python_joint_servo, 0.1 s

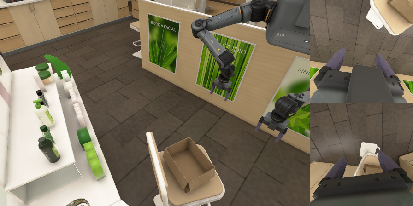R joints 62 52 -95 120 -74 -28 155, 318 -227 154, 0 0 -100, 0 100 0, 94. L joints 7 -1 -18 100 3 -107 16, 448 121 161, 0 0 -100, 0 -100 0, 94. Torso joints 644. Base. Camera 1300 89 933, -55 -50 -67, -68 74 0
right.servo_j([1.079, 0.907, -1.654, 2.097, -1.298, -0.494, 2.705])
right.gripper.move(0.094)
left.servo_j([0.120, -0.025, -0.316, 1.744, 0.047, -1.867, 0.272])
left.gripper.move(0.094)
torso.move(0.644)
base.move(0.000, 0.000, 0.000)

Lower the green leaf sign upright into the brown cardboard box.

right.servo_j([1.079, 0.909, -1.655, 2.098, -1.297, -0.494, 2.704])
left.servo_j([0.120, -0.026, -0.318, 1.744, 0.047, -1.866, 0.273])
base.move(-0.010, -0.015, 0.015)
